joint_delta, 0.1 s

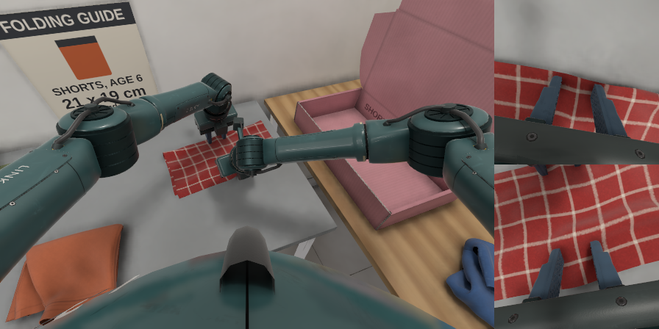R joints 75 12 -108 84 -140 51 -109, 538 41 797, 54 24 -81, 43 -90 2, 34. L joints 74 -1 -94 29 -108 66 -119, 655 97 796, 24 11 -96, 44 -90 1, 37. Torso joints 390. Base. Head 0 50. Camera 105 0 1313, 65 0 -76, 0 -100 0

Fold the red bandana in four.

R499497498493499499497497 L495485503466505497480498 B500500500
